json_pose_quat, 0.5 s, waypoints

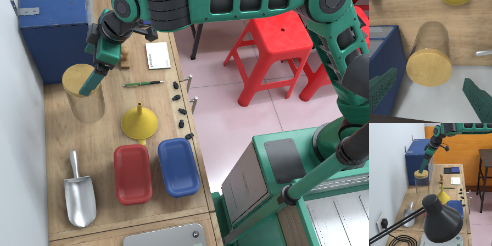R 502 689 227, 8 44 -90, -98 18 0, 120. Camera -48 634 997, 42 -19 -89, -20 -97 12
{"arm": {"position": [0.502, 0.689, 0.227], "rotation": [0.175, -0.624, 0.748, 0.146], "gripper": 0.120}}

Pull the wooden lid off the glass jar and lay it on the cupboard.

{"arm": {"position": [0.508, 0.708, 0.182], "rotation": [0.175, -0.621, 0.750, 0.146]}}
